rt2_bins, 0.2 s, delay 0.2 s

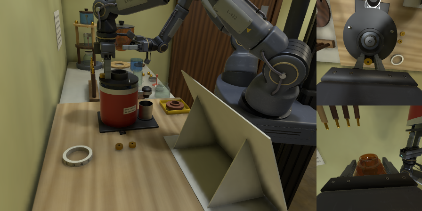R 619 -247 262, 82 57 0, -57 82 0, 79. L 615 34 207, 0 0 -100, -33 94 0, 28. Base. Camera 405 836 470, 1 -91 -42, -100 -5 7

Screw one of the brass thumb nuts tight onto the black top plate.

0 129 128 127 128 128 128 75 139 138 127 128 128 128 190 128 128 128
